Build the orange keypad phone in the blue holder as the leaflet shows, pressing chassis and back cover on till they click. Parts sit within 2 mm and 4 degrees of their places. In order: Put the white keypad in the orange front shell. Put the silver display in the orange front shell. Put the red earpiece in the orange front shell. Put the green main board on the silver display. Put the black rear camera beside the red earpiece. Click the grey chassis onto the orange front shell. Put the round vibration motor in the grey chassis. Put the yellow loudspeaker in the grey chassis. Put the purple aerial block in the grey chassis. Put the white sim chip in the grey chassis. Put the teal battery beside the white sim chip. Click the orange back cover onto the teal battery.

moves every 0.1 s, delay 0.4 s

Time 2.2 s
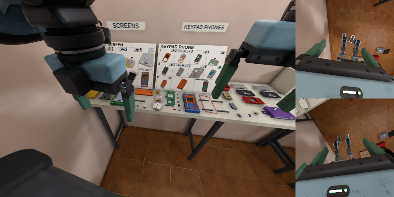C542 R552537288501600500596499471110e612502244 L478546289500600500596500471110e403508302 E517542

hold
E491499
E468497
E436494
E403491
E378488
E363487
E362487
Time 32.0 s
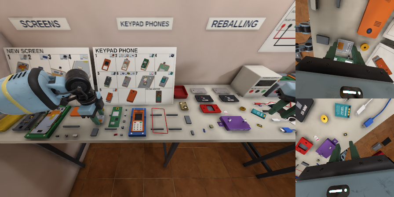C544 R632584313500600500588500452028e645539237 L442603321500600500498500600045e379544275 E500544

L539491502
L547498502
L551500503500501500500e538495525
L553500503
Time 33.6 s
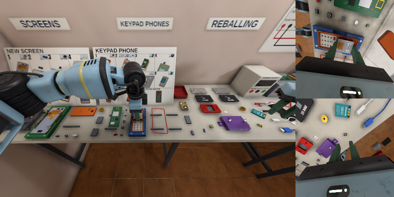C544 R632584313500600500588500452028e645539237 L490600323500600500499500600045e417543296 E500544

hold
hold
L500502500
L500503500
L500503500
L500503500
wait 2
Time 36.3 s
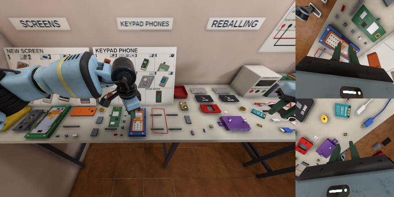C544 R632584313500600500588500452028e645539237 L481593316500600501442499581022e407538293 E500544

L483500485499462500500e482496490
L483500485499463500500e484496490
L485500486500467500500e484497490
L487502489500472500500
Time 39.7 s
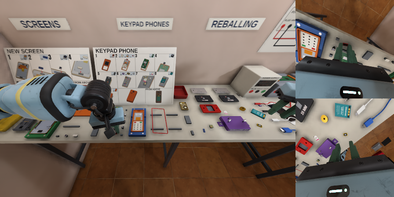C544 R632584313500600500588500452028e645539237 L465601303499600501402500480015e390540284 E500544

L509499510500534500500
L509500510500535500500
L509500509500536500500
L509500509500537500500
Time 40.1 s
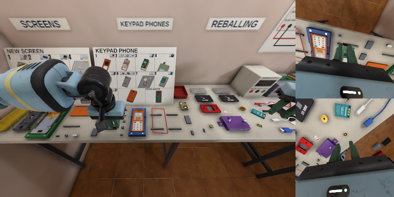C544 R632584313500600500588500452028e645539237 L468593306499600501401499512015e393537286 E500544

L509500510500536500500e509498505
L509500510500536500500
L509500510500536499500
L509501510500537499500
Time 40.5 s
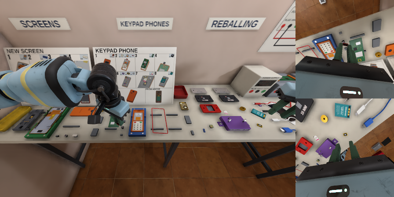C544 R632584313500600500588500452028e645539237 L472593310500600500421499561015e398539289 E500544

L509500510501537500500
L510499510501536500500
L509500510500536500500
L509500510500537500500
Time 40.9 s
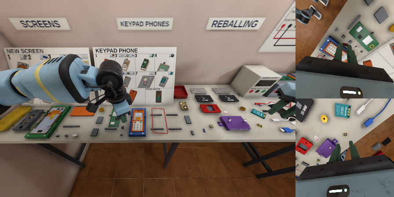C544 R632584313500600500588500452028e645539237 L476593314500600500464500593015e402539291 E500544

L509500510500537500500e513498505
L510500509501536500500
L509500509501536500500
L509500510500536500500
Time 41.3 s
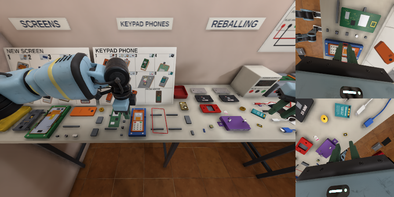C544 R632584313500600500588500452028e645539237 L480593318500600500518500598015e407540293 E500544

L509500510500536500500
L509500510501537500500
L509500510501536500500
L509500509500533501500
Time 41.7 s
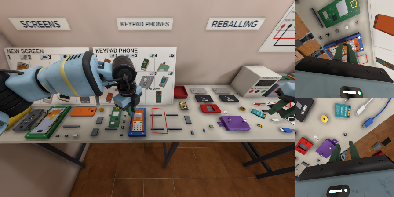C544 R632584313500600500588500452028e645539237 L484593322500600500567500574015e412540295 E500544

L507501508500529501500
L505506505500522500500
L503512503500513500500
L501516502501506500500
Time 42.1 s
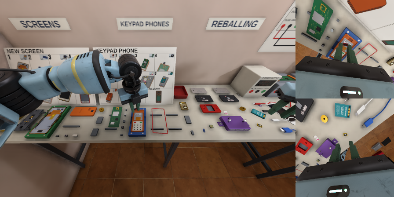C544 R632584313500600500588500452028e645539237 L488593327500600500596500530015e417541296 E500544

L501516501
L500510500e500501500
L500504500500500500500
L500500500
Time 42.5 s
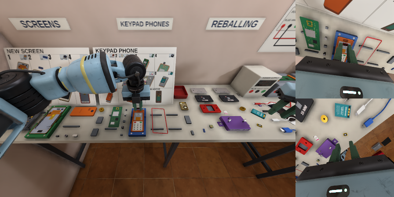C544 R632584313500600500588500452028e645539237 L490597329499600500600501502015e419543297 E500544

hold
hold
hold
hold
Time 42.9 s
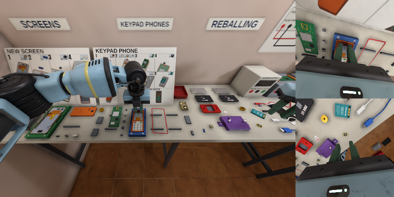C544 R632584313500600500588500452028e645539237 L490601329500600501600500501015e419544297 E500544

L500501500
L500503500
L500504500
L500503500
L500502500
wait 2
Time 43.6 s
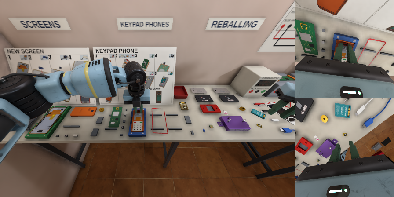C544 R632584313500600500588500452028e645539237 L490601329500600501600500501015e419544297 E500544

hold
hold
L499500500
hold
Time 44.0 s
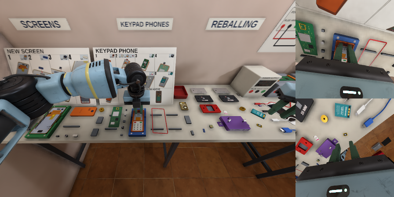C544 R632584313500600500588500452028e645539237 L490602329500600501600500501015e419545297 E500544

hold
hold
L500501500
hold
hold
hold
hold
L500500500
L500499500500500500510
L500499500500500500505
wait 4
L500499500
L500492500
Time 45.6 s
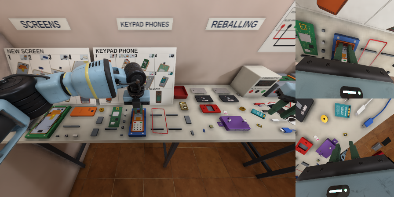C544 R632584313500600500588500452028e645539237 L490602329500600501600500501015e419545297 E500544

L497484500500500500520
L489480499501500500500
L478481499502500500500
L464489499504500500500
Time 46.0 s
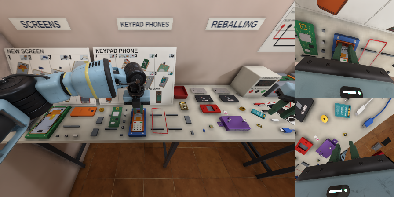C544 R632584313500600500588500452028e645539237 L490601329500600501600500501020e419544297 E500544

L454496499506500500500
L452500498505500500500
L456501498505500500500
L468508499
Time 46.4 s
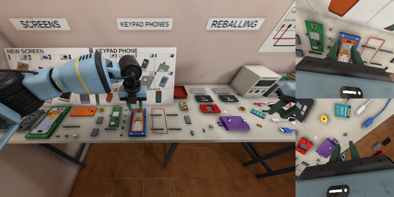C544 R632584313500600500588500452028e645539237 L483594329500600503600500501040e409540294 E500544

L480515500502500500500
L491519500
L497518500
L500511500
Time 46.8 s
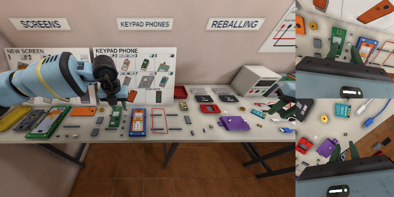C544 R632584313500600500588500452028e645539237 L463594328500599512600500501040e393541286 E500544

hold
hold
L500500500
hold
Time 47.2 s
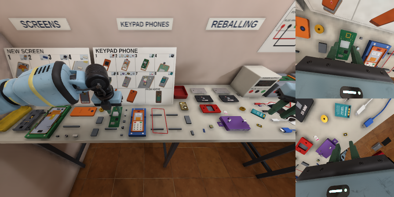C544 R632584313500600500588500452028e645539237 L460601328500599512600500501040e391545285 E500544

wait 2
L500504499
L501507499
L501507500
L500504501
L500502500
hold
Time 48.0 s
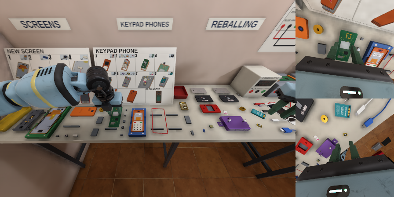C544 R632584313500600500588500452028e645539237 L460603328500599512600500501040e391546285 E500544

L500501500500501500486
hold
L500501500500500500500
L500501500500500500494
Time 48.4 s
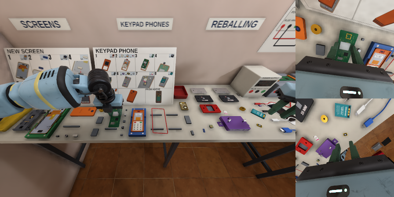C544 R632584313500600500588500452028e645539237 L460604328500599513600500501040e391546285 E500544

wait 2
L500496500e501494501
L500488500
L505479499
L514474496498500500500
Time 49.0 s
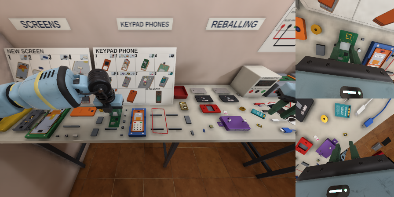C544 R632584313500600500588500452028e645539237 L460604328500599513600500500029e391546285 E500544

L527479493496500500500
L540489491495500500500
L546497489494500500500
L547500489494500500500
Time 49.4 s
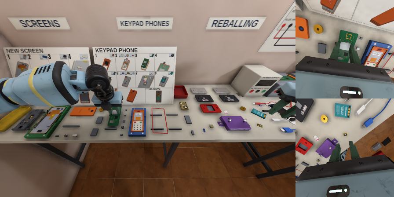C544 R632583313500600500588500452028e645539237 L462597328500599512600500500029e393541286 E500544

L539503491495500500500
L528509493497500500500
L516514496
L506517499
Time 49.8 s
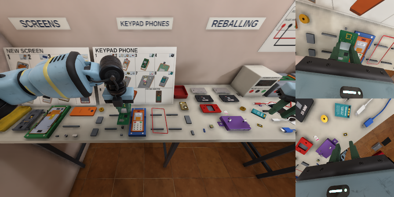C544 R632584313500600500588500452028e645539237 L478593323500600504600500500029e408540294 E500544

L501514500
L499507500
hold
L500500500
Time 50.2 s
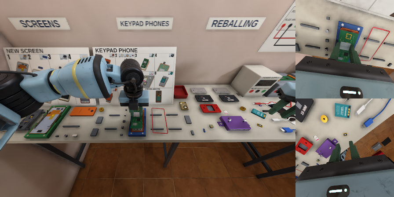C544 R632584313500600500588500452028e645539237 L489597321499600500600500500029e415543296 E500544

hold
hold
hold
hold
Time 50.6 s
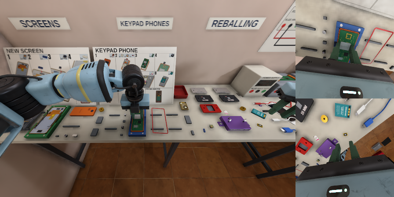C544 R632584313500600500588500452028e645539237 L489600321500600501600500500029e415544296 E500544

L500500500499500500500
hold
L500502500
L500503500
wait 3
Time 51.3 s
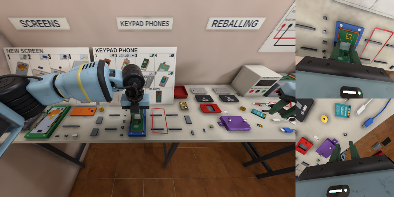C544 R632584313500600500588500452028e645539237 L489600321500600500600500500029e415544296 E500544

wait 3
L500500500500500500510
L500500500500500500505
L500499500e500496500
L500494500
L499487499500500500486
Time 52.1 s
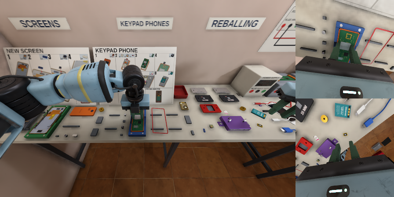C544 R632584313500600500588500452028e645539237 L489601321500600500600500500039e415545296 E500544

L495483495
L488482491
L479488485
L474495481
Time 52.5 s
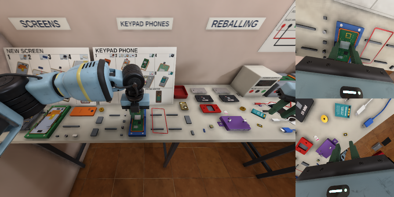C544 R632584313500600500588500452028e645539237 L489598321500600500600500500021e415543296 E500544

L473500480
L475502482
L482507487
L489513493
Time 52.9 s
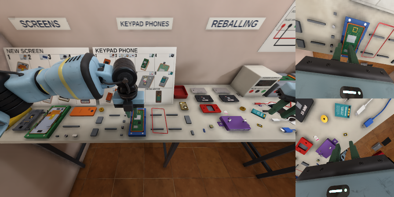C544 R632584313500600500588500452028e645539237 L481593315500600500600500500020e406540293 E500544

L496516497
L499514499
L500509500
hold
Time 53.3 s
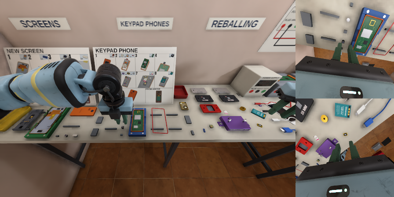C544 R632584313500600500588500452028e645539237 L473596309500600500600500500020e398542289 E500544

hold
hold
hold
hold
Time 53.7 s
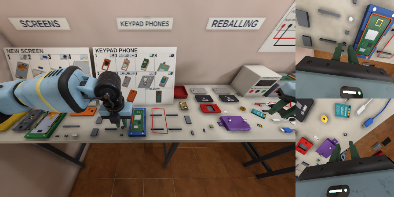C544 R632584313500600500588500452028e645539237 L473600309500600500600500500020e398544289 E500544

hold
L499505501
L499509501
L499509501
L500505500
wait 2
L500500500500499500488
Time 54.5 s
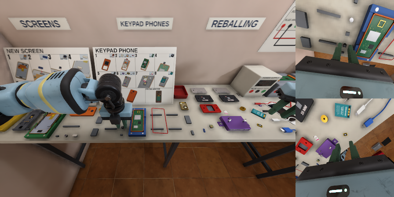C544 R632584313500600500588500452028e645539237 L472603309499600500600501500020e398546289 E500544

Le500496500
hold
L500500500500500500497
hold
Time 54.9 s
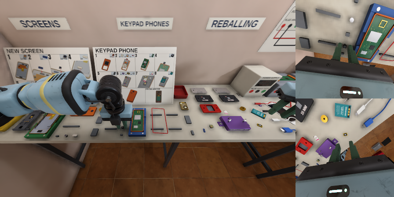C544 R632584313500600500588500452028e645539237 L472603309500600500600500501013e397546289 E500544

hold
L500499500
L500492500
L501484502
L506478507
L512477513
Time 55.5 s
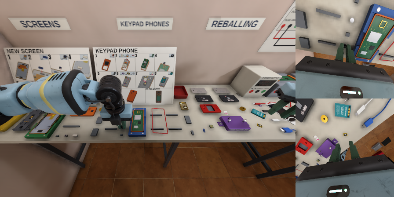C544 R632584313500600500588500452028e645539237 L472603309500600500600500501009e397545289 E500544

L520484523
L526493530
L528498533
L527501531501501500500
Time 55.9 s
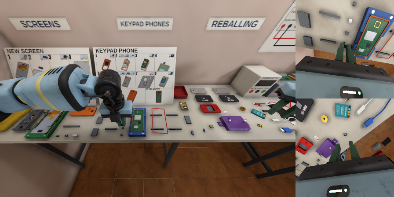C544 R632584313500600500588500452028e645539237 L474596311500600500600500501009e400541290 E500544

L520506524
L513511515
L506515507
L502516503
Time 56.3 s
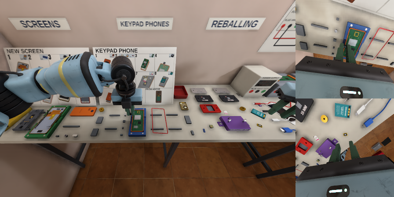C544 R632584313500600500588500452028e645539237 L485593324499600499600501501009e415541296 E500544

L500511501
hold
hold
hold
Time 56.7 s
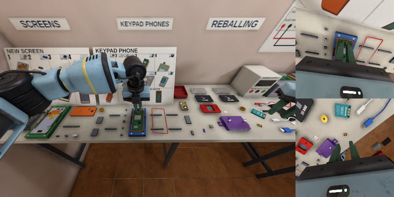C544 R632584313500600500588500452028e645539237 L490598329499600500600501500009e419544297 E500544

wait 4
L499501499500499500500
L499503499
L500504500
hold
hold
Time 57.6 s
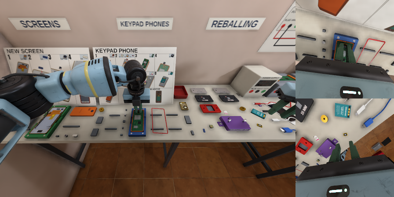C544 R632584313500600500588500452028e645539237 L490600329500600500600500501009e419544297 E500544

hold
hold
hold
hold
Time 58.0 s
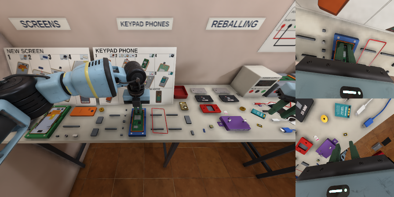C544 R632584313500600500588500452028e645539237 L490601329499600500600501501009e419545297 E500544

L500499500500500500505
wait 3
L500499500
L500492500
L499484500500499500540
L493476499500495500540
L485474498500490499538e486483496
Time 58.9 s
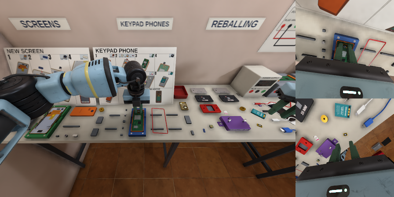C544 R632584313500600500588500452028e645539237 L490601329499600500600501501014e419545297 E500544

L473480498500482499500
L463490497499475500500
L455496497499470500500
L451499497500466500500
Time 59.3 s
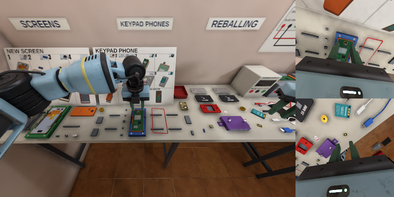C544 R632584313500600500588500452028e645539237 L488593329500600500600500506050e416539296 E500544

L449500496500465500500
L448500496499465500500
L449501496499465500500
L449501496500465500500
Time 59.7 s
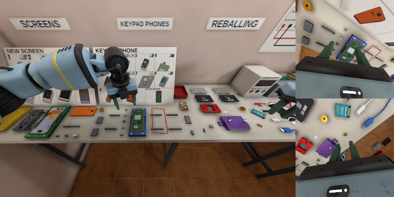C544 R632584313500600500588500452028e645539237 L471589328500600500590500544066e400538290 E500544

L449500496500465500500e468498472
L448500496499465500500
L448500496499465500500
L449500496500465500500
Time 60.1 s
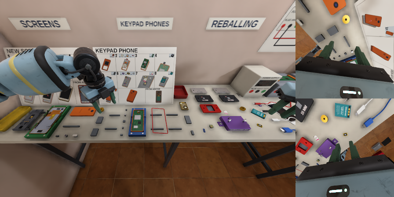C544 R632584313500600500588500452028e645539237 L448589326501600500554500584066e383539279 E500544

L449500496500465501500
L449500496500465501500
L449500497500465500500
L448500497500465500500e485499474
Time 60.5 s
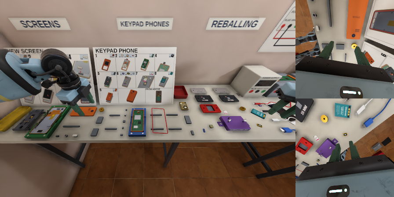C544 R632584313500600500588500452028e645539237 L426589325501600500504500600066e371539266 E500544

L448500496500465500500e488497477
L449500496500466500500
L449500496500466500500
L448500496499465500500
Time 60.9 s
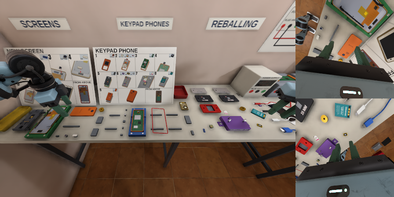C544 R632584313500600500588500452028e645539237 L403589323500600500453500588066e364540254 E500544

L449500497500465500500
L450501497500466501500
L457502497500471501500
L465504497500477501500
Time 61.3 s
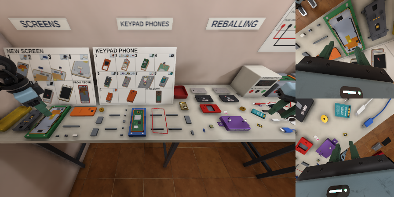C544 R632584313500600500588500452028e645539237 L381589321501600500415500552066e360541245 E500544

L477513498500485500500
L488521499500492500500
L495523500500497501500
L498519500500499501500
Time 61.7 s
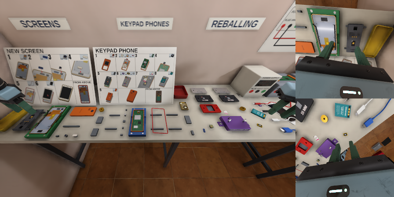C544 R632584313500600500588500452028e645539237 L361589320500600500400500507066e359542242 E500544

L500511500
hold
hold
hold
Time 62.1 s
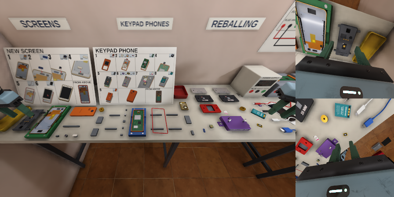C544 R632584313500600500588500452028e645539237 L356598320500600500400500496066e359544242 E500544

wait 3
L500506502
L499512504
L499511503500500501500
L500506501
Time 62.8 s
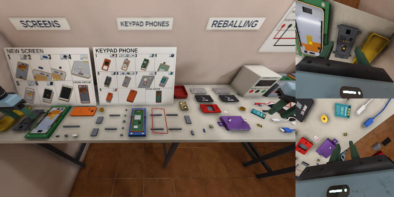C544 R632584313500600500588500452028e645539237 L356599320499600500400499496066e359544242 E500544

hold
L500501500500500500460
L500500500500500500460
L500500500500500500460
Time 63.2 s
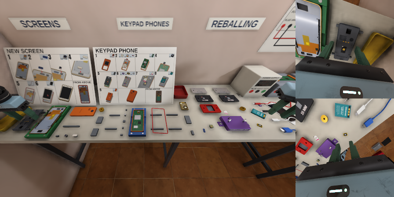C544 R632584313500600500588500452028e645539237 L356603320499600500400499496066e359545243 E500544

L500500500500500500490
L500498500500500500490
L500491500500500500490
L501483501500501500500
